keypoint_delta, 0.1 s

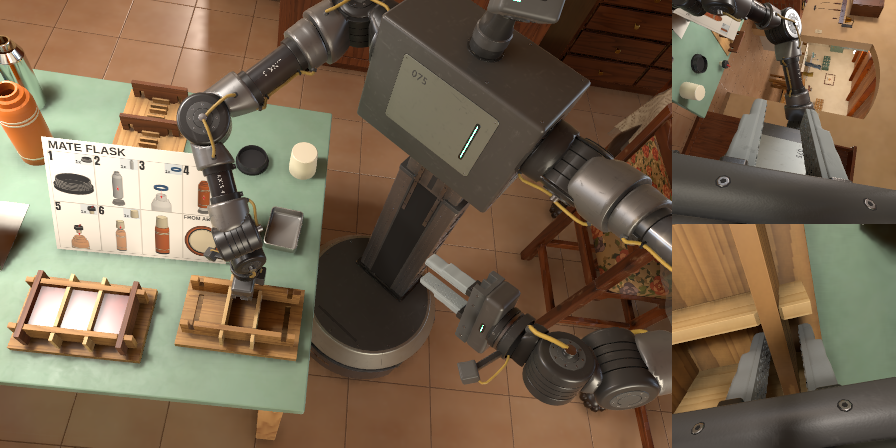R -45 1231 507, 0 100 0, 9 0 100, 27. L 244 688 326, -65 24 72, -7 -96 27, 32. Camera 1286, 12 86 50, 99 -14 0

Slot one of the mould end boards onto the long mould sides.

R498467501500500499500500499 L500500500500500500500500500
